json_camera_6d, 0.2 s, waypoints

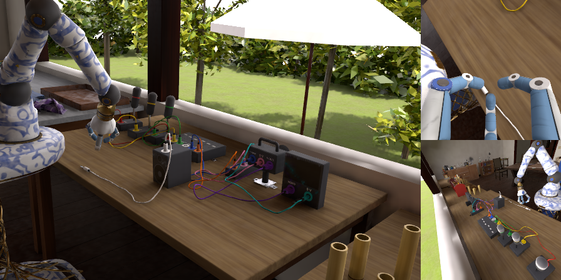R -422 11 1570, -32 65 69, 81 57 -16, 27, tips 0 -22 132, 18 11 133, -19 10 133. Base. Camera 1376, 5 -95 -31
{"arm": {"position": [-0.422, 0.011, 1.570], "rotation": [0.495, -0.506, 0.707, 0.809, 0.565, -0.161], "gripper": 0.027, "thumb": [0.000, -0.022, 0.132], "index": [0.018, 0.011, 0.133], "middle": [-0.019, 0.010, 0.133]}, "base": [0.000, 0.000, 0.000]}

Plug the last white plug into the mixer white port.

{"arm": {"position": [-0.439, 0.031, 1.554], "rotation": [0.667, -0.347, 0.659, 0.664, 0.678, -0.316], "gripper": 0.026, "thumb": [0.000, -0.022, 0.132], "index": [0.018, 0.010, 0.133], "middle": [-0.019, 0.010, 0.133]}, "base": [0.000, 0.000, 0.000]}
